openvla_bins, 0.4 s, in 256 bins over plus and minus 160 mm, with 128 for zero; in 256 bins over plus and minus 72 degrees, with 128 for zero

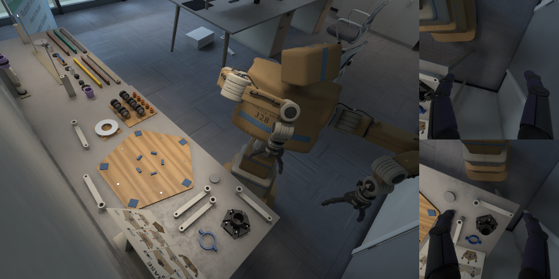R 244 111 1007, -9 64 77, 90 39 -22, 126, tips 0 -74 146, 0 74 147. L 562 307 966, -9 63 77, 90 39 -21, 126, tips 0 75 146, 0 -74 147. Base. Camera 1067, 9 -64 -76

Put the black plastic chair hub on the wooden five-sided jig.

128 128 128 128 128 128 255 128 128 128 128 128 128 128 128 128 128 128 128 255 128 128 128 128 128 128 148 178 128
